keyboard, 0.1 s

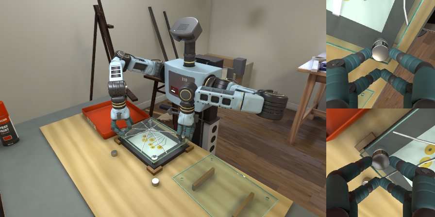R -203 530 777, 0 100 -1, 100 0 9, 21, tips 19 -19 131, 19 19 131, -19 4 126, -19 -7 127. L 93 529 724, 0 100 0, 44 0 90, 21, tips 19 18 130, 19 -19 131, -19 -5 127, -19 6 126. Base. Camera 613, -1 47 88, 100 2 0

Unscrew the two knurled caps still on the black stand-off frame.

R> d3 w2 q12 x15 L> w4 q13 x14
